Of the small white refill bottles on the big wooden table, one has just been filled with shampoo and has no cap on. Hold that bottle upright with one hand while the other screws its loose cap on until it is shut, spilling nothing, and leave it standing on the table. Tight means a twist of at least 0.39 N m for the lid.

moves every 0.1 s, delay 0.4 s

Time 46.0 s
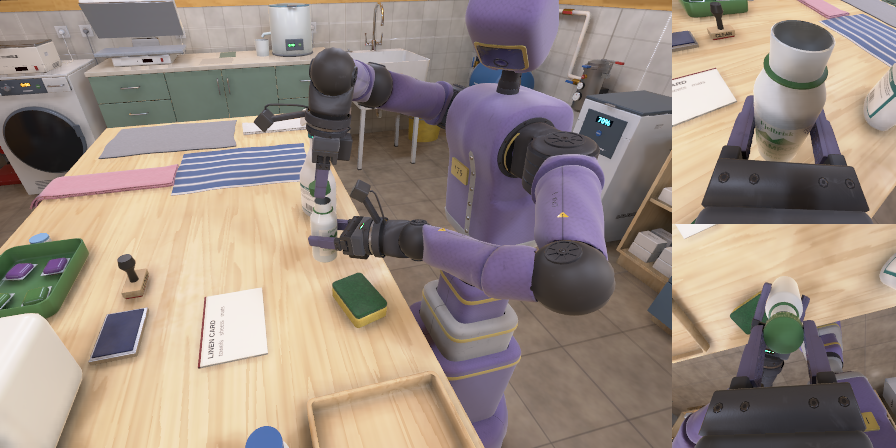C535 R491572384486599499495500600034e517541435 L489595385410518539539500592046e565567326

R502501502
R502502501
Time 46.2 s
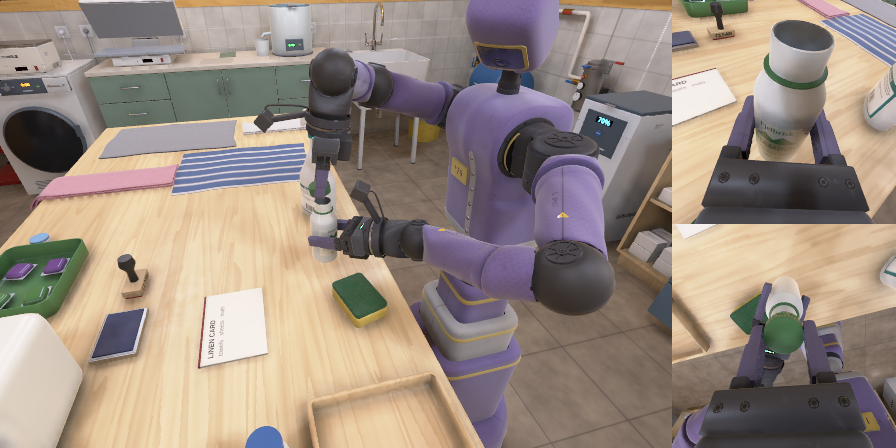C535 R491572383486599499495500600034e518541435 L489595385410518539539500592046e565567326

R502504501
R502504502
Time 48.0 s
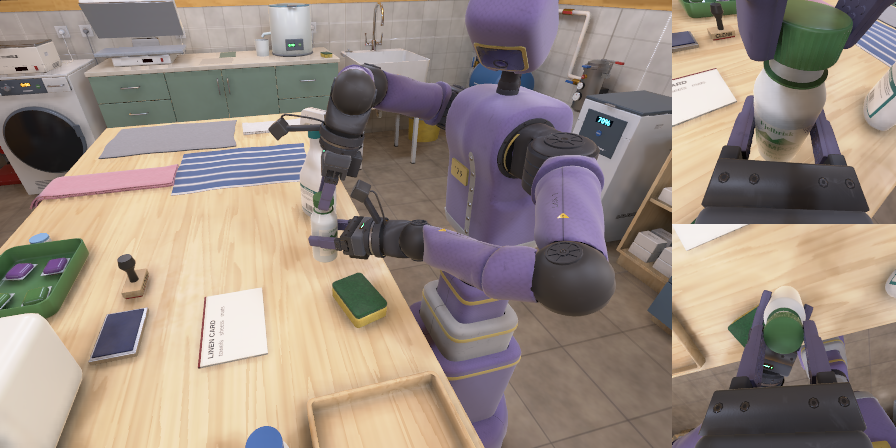C535 R492578383473596499495500600034e515542439 L489595385410518539539500592046e565568325

hold
R501500502500500501513
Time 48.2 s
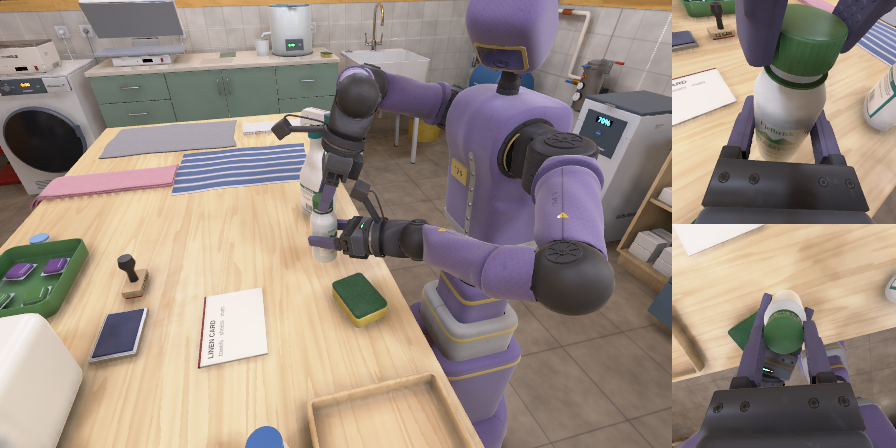C535 R492578383469595499495500600034e515542439 L489595385410518539539500592046e565568326

hold
R501501502500500500500 L501499501500500500500
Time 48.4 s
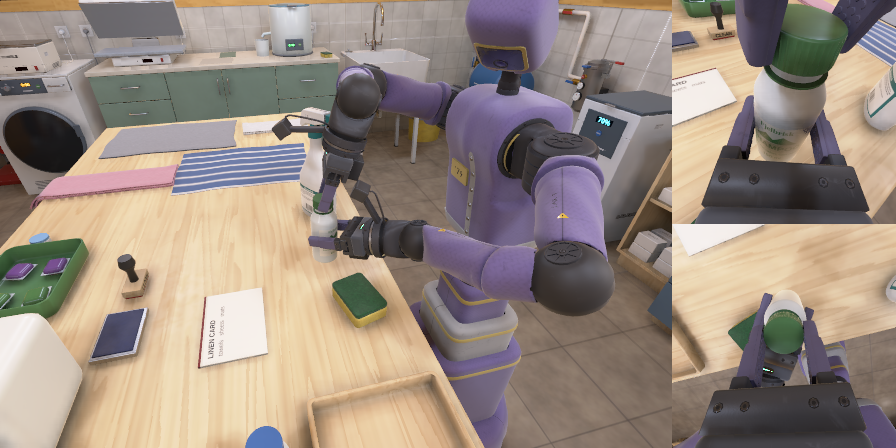C535 R492578383469595498495500600034e515542440 L489595385410518539539500592046e565568326

hold
R501499501501497498500
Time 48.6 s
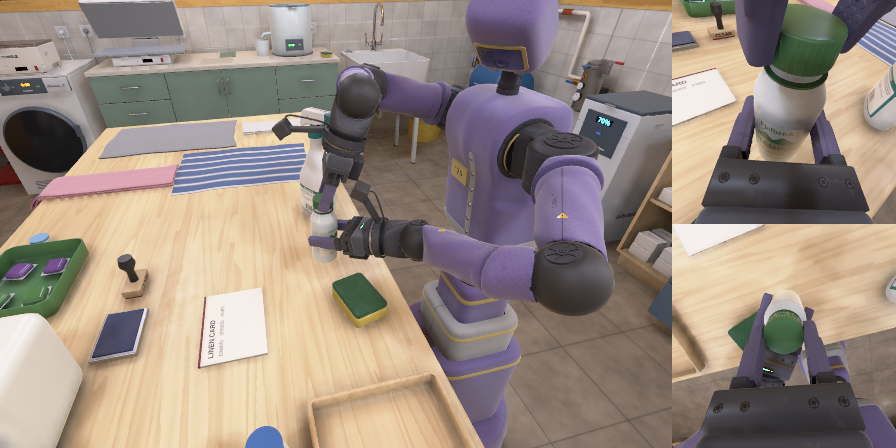C535 R492578383469595498495500600034e515542440 L489595385410518539539500592046e565568326

R502499501503490494500
R502500502505484488500
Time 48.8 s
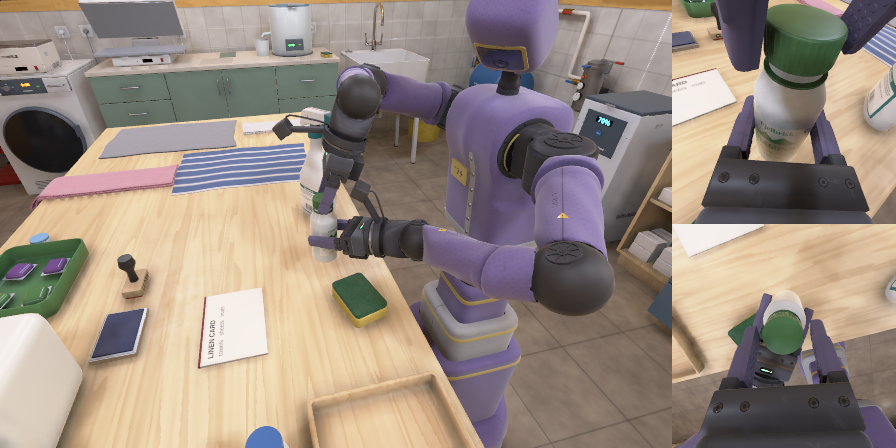C535 R492579383468595498495500600047e515542440 L489595385410518539539500592046e565568326

R502500502506478482500
R502500501504478481500
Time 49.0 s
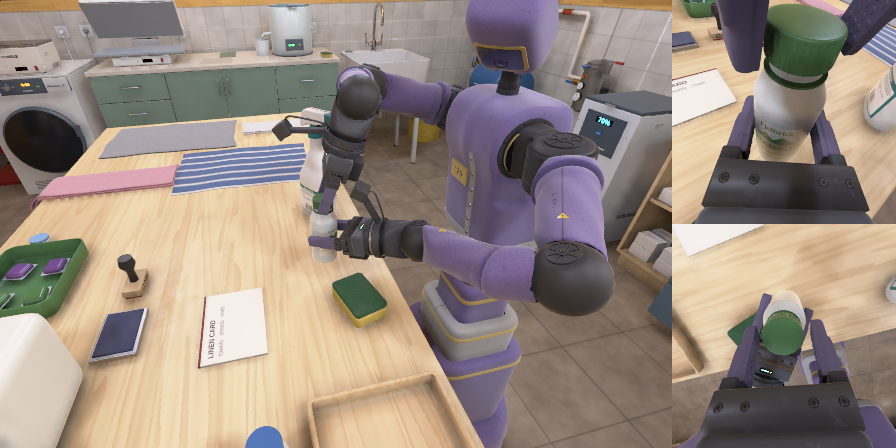C535 R492579383469595498495500600047e515542440 L489595385410518539539500592046e565568326

R502499502502483487500
R502499502501489494460
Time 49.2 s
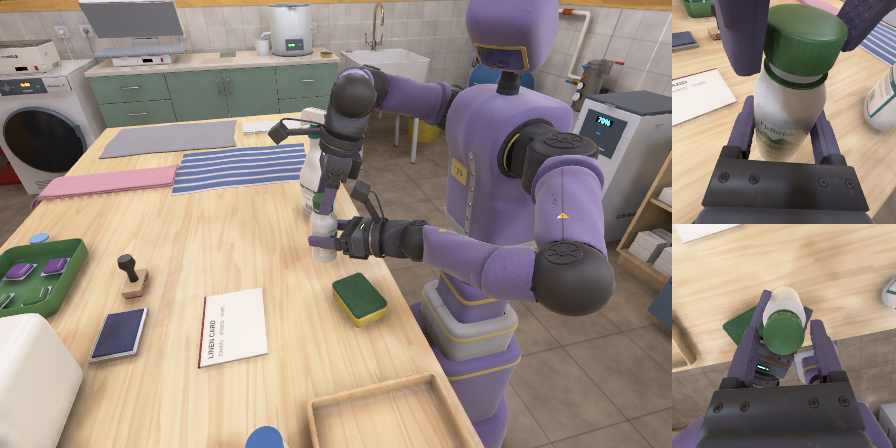C535 R492579383475597499485497599047e515543439 L489595385409518539539500592046e565568326

R502500502500495498460
R502501503500499500460
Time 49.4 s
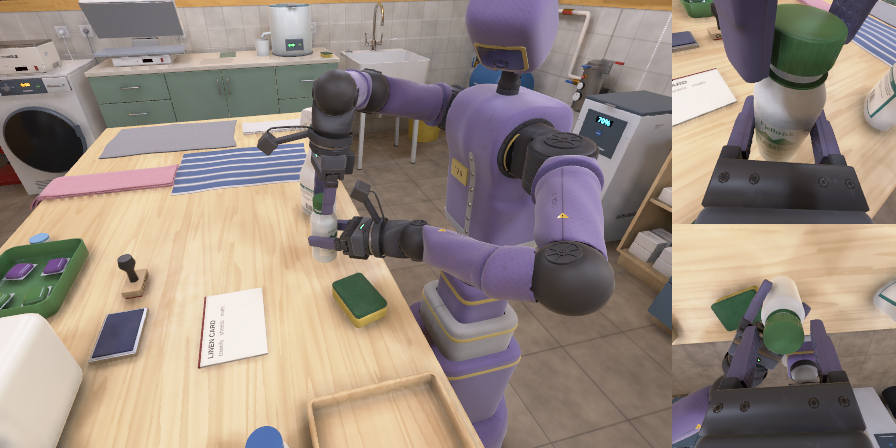C535 R492579383490600500468497595047e516544436 L489595385409518539539500592046e565568326

R502500503500500500460
R502500502500500500465
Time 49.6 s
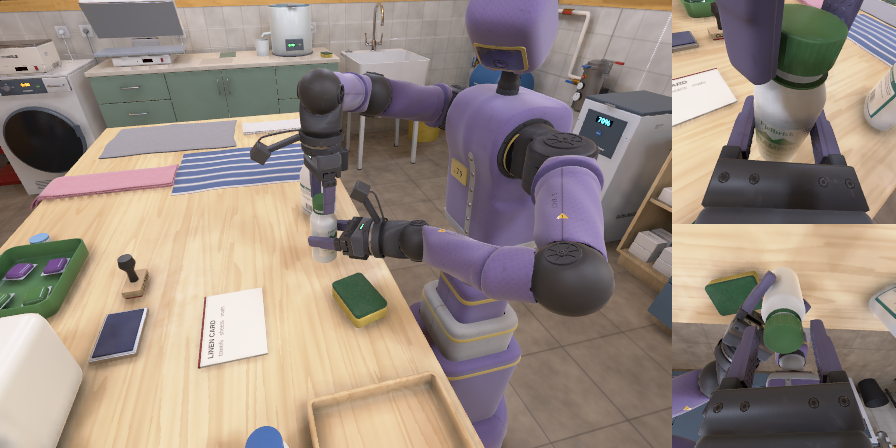C535 R492579383499600500457499590047e517545433 L489595385410518539539500592046e565568326

R502500502
hold
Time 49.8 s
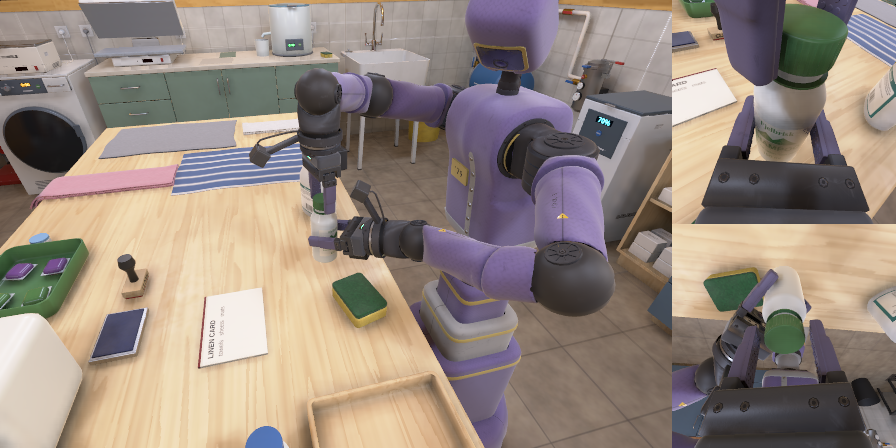C535 R492579383500600500455500589038e518545432 L489595385410518539539500592046e565568326

hold
hold
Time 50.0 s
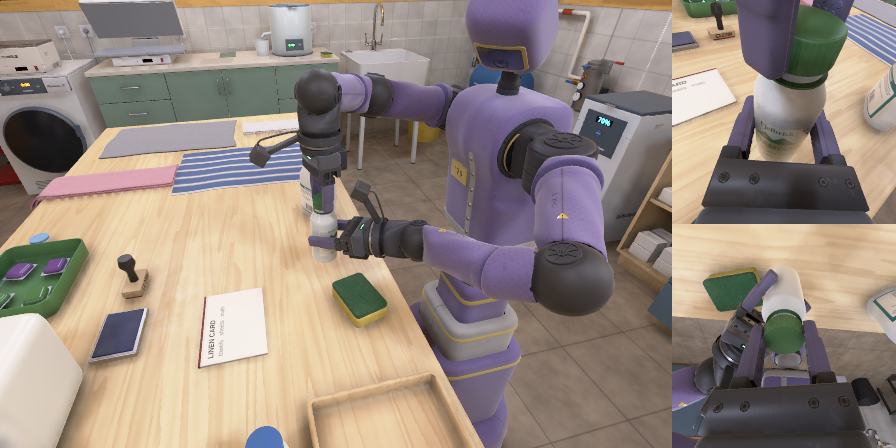C535 R492579383500600500455500589034e517545432 L489595385410518539539500592046e565568326

hold
R502500503500503500500
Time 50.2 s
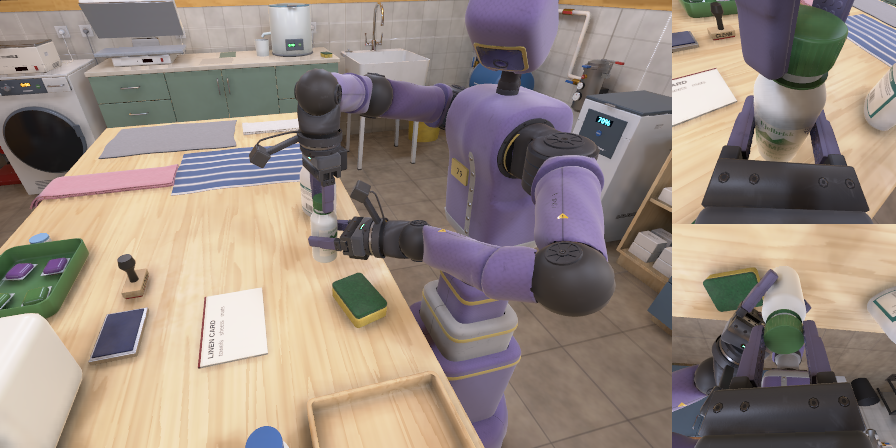C535 R492579383500600500455500589034e518545432 L489595385409518539539500592046e565568326

R503500503500514500500
R503500503500527500500
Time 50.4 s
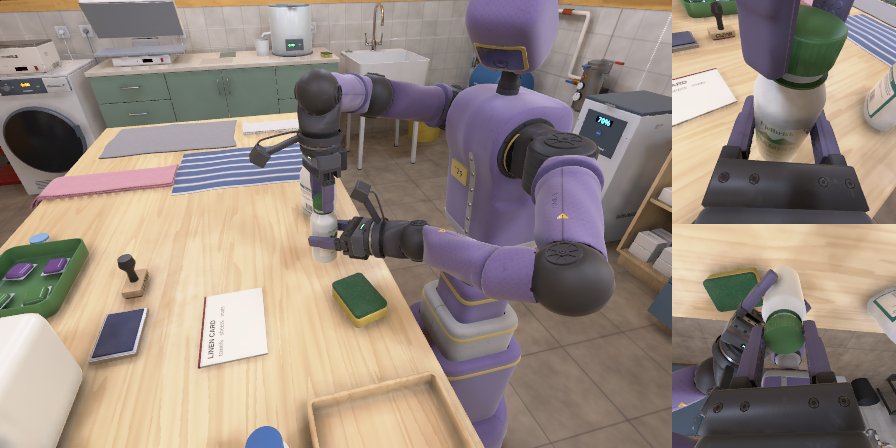C535 R492579383500600500455500589034e518545432 L489595385409518539539500592046e565568326

R503500503500540500500
R503500503500549500500e502497499
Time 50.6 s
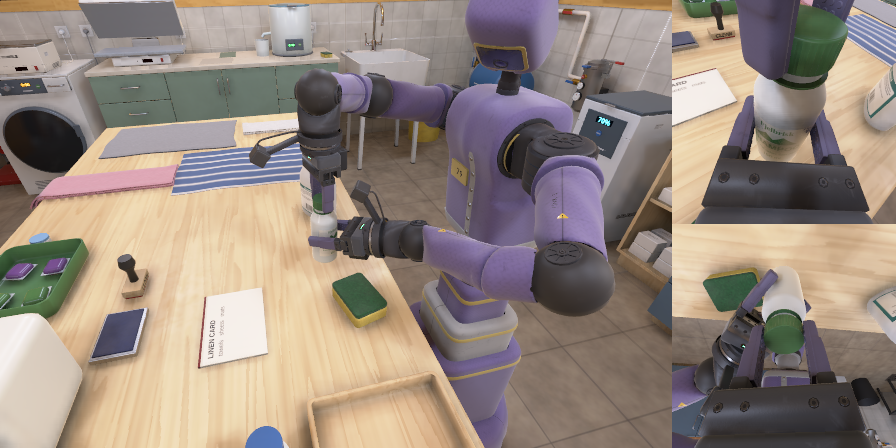C535 R492579383500600500455500589034e518545432 L489595385410518539539500592046e565568326

R503500503500553500500
R503500503500554500500
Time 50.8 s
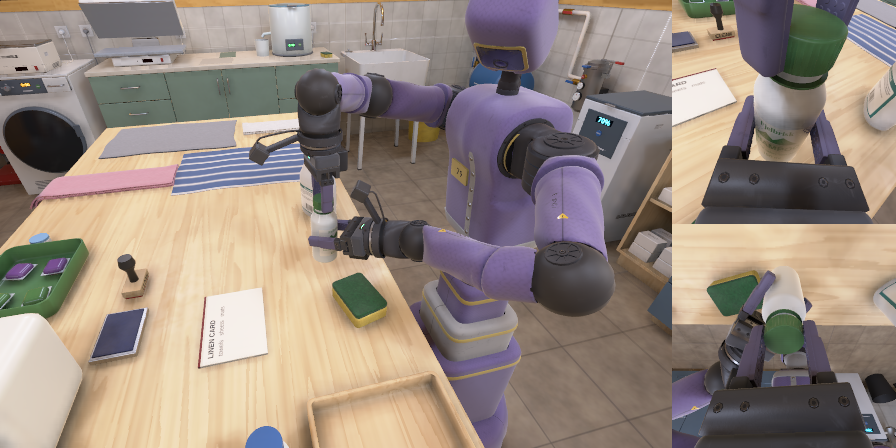C535 R492579383500600500469500595034e517545432 L489595385410518539539500592046e565568326

R503500502500553500500
R502500502500553500500
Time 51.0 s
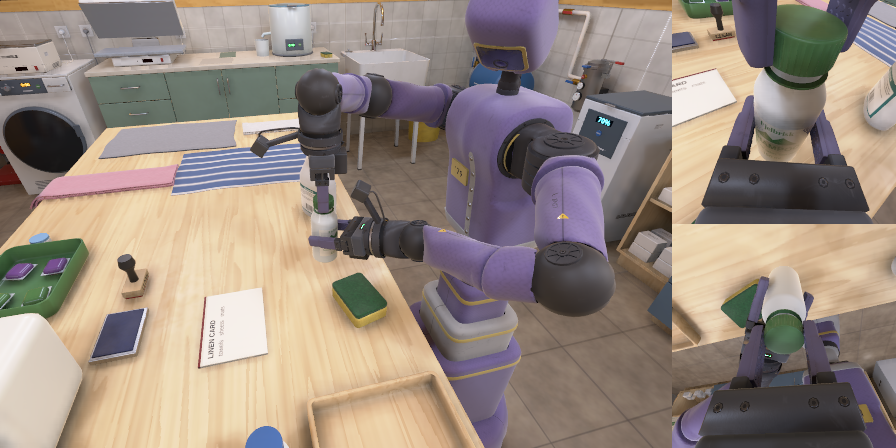C535 R492579383500600500492500600034e517545433 L489595385410518539539500592046e565568325

R502500502500554500500
R502500502500554500500e503499497
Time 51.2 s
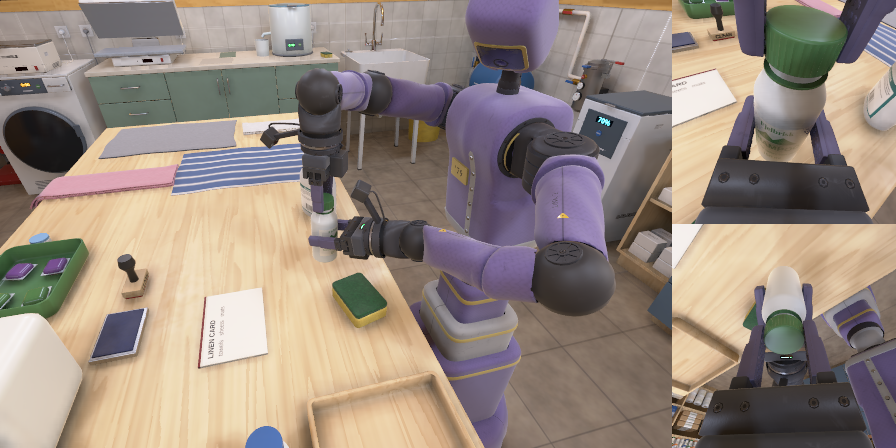C535 R492579383500600500542500591034e517544433 L489595385410518539539500592046e565568326

R502500502500554500500 L501499502
R502500503500554500500
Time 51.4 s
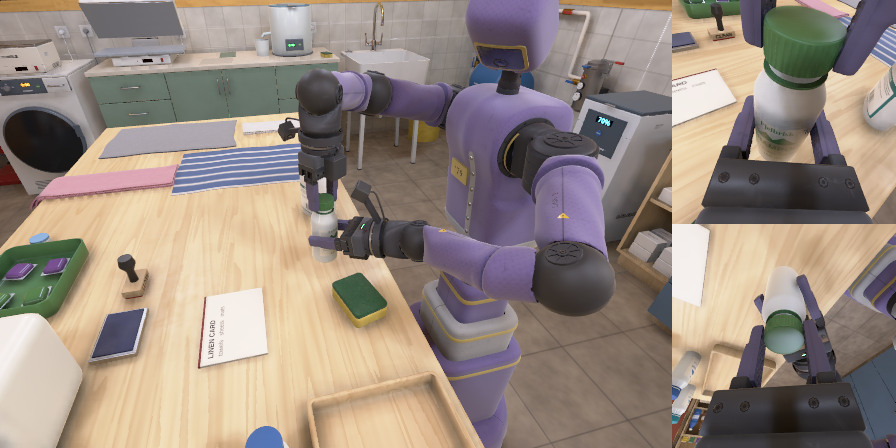C535 R492579383500600500574500567034e517544433 L489595385409517539539500592046e565568326

R502501503500553500500
R502501502500553500500
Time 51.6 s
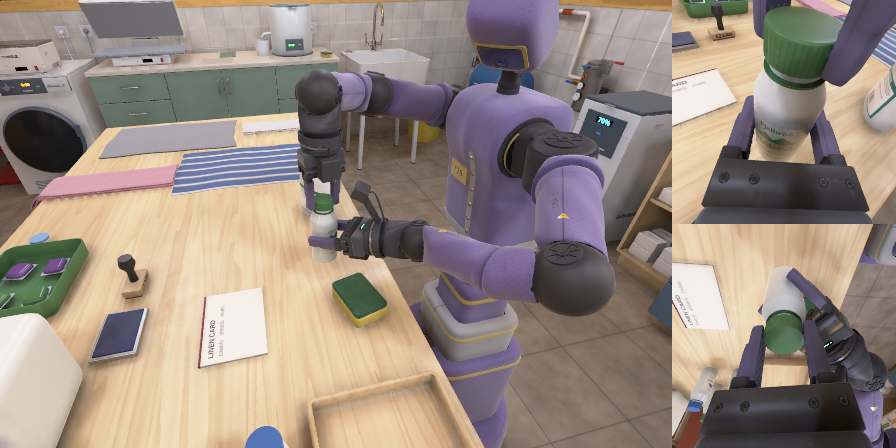C535 R492579383500600500595500532034e517544433 L489595385409518539539500592046e565568326

R502500502500554500500e503498497
R502500502500554500500
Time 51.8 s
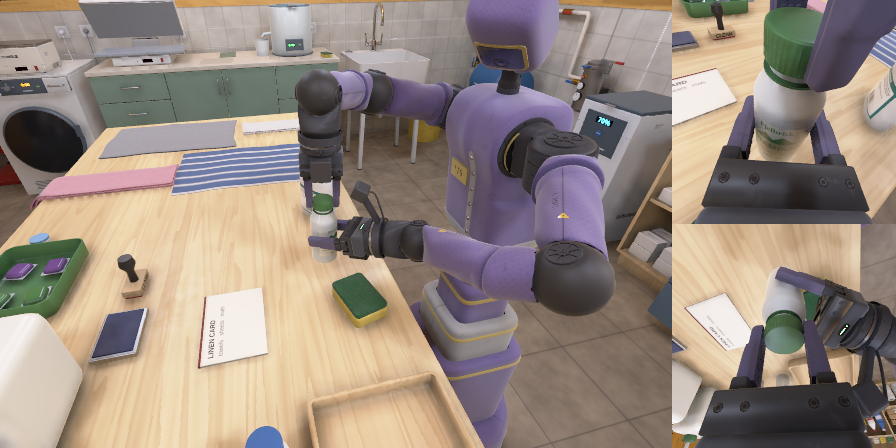C535 R492579383500600500600500491034e518544433 L489595385409518539539499592046e565568326

R502500503500554501500
R502500503500554501500
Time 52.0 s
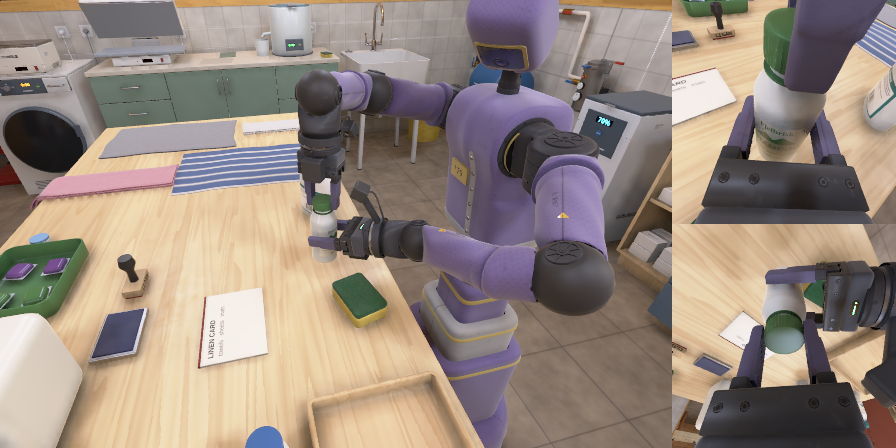C535 R492579383500600500588500453034e517544433 L488595385410518539539499592046e565568326

R501500503500554500500
R501500503500553500500e503497496
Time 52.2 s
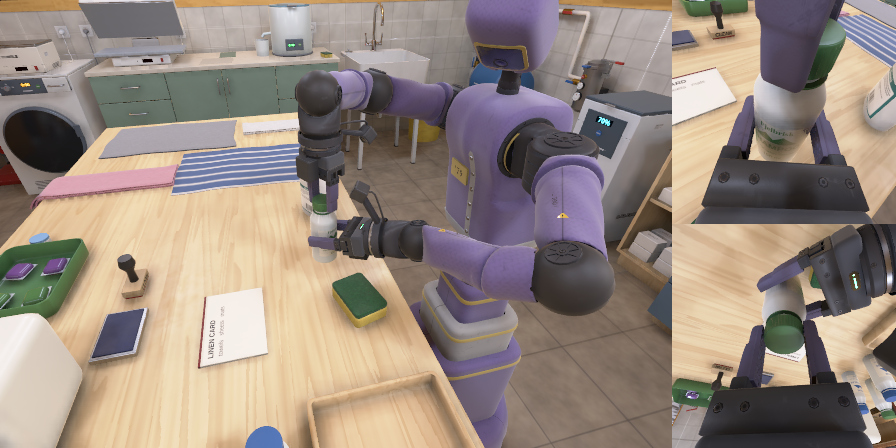C535 R493579383500600500562500421034e518543433 L488595385410518539539499592046e565568326

R502500503500554500500
R502500503500554500500 L502498501499500501500
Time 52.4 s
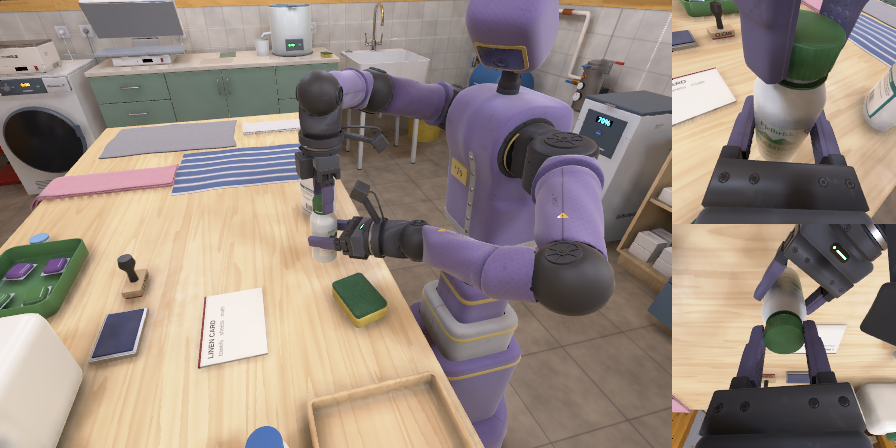C535 R493579383500600500525500403034e518543433 L489595385410518539539499592046e565568326

R501500503500550500500
R501500503500546500500
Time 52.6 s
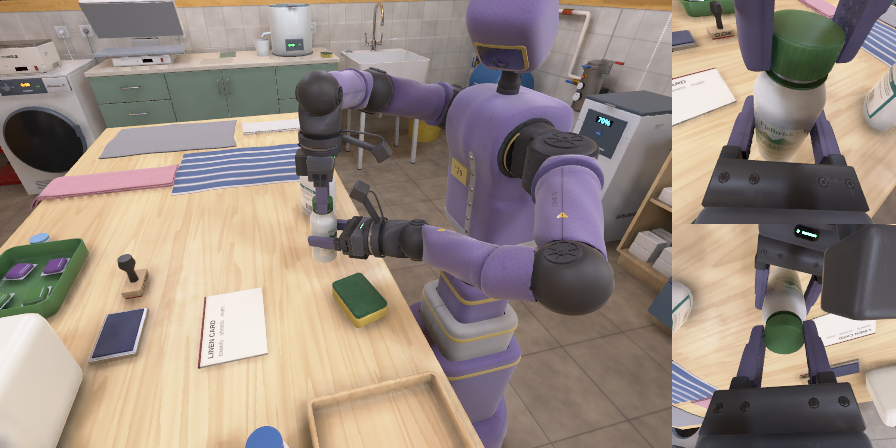C535 R493580383500600500485500401034e517543433 L488595385410519539539499592046e564568326

R501500503501542500500
R502500503501538500500
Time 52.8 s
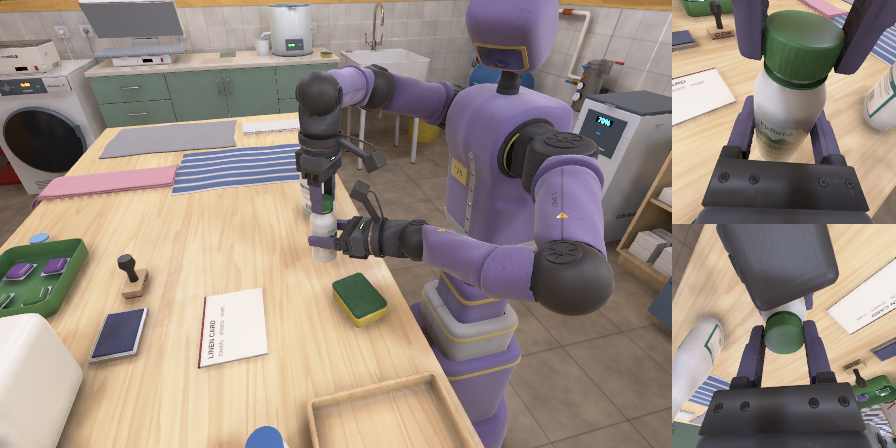C535 R493580383500600500447500415034e518542434 L489595385410518539539500592046e564568326

R502500502500533500500
R502500502499528500500
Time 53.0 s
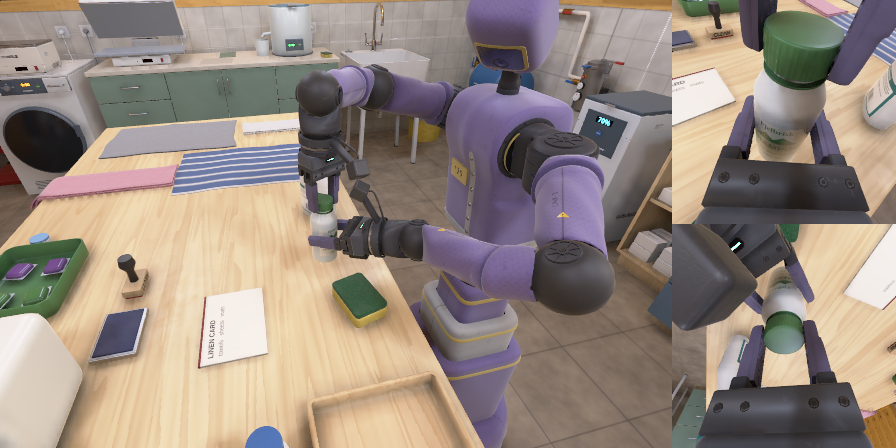C535 R493580383500600499425500433034e518542434 L489595385410519539540500592046e565567326

R501500502500522500500
R500500502500517501500e503498496 L500499499500496500490
